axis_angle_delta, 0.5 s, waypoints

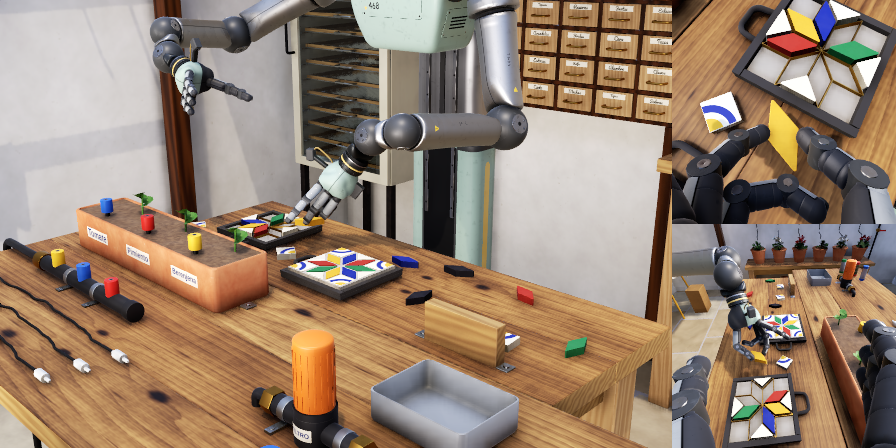R 552 -142 317, 6 95 -32, 100 -4 7, 126, tips 0 -75 145, 23 74 147, 0 74 147, -23 74 147. L 483 89 73, 27 -54 -79, -89 -46 0, 22, tips 0 20 145, 23 -103 128, 0 -20 148, -23 22 98. Base. Camera 1635 1422 646, -64 -70 -32, -73 68 -2

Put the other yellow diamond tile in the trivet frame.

right position: 0.0 0.0 0.0
left position: -0.2 -7.9 -0.6; rotation: -0.02 0.01 -1.00 20.6; gripper: 0.7; thumb: 0.0 -0.9 -0.3; index: 0.0 0.0 0.0; middle: 0.0 1.2 -0.4; ring: 0.0 0.0 0.0
base: 0.0 0.0 0.0
